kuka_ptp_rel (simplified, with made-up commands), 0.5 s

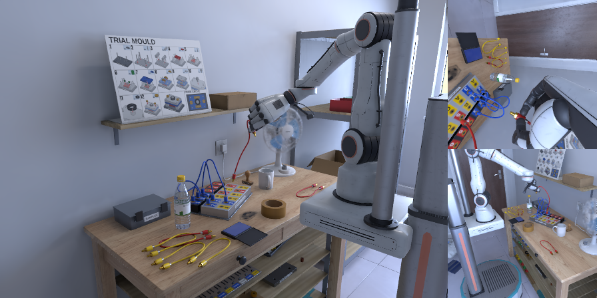R joints 29 -6 129 -92 -77 20, 551 -33 362, 78 7 -63, -12 99 -5, 0, tips 26 51 156, 26 79 158, 9 64 89, -14 62 79, -32 59 72. Torso joints 555. Base. Camera -311 1085 641, 65 -71 -25, -74 -67 0

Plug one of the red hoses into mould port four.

; hold
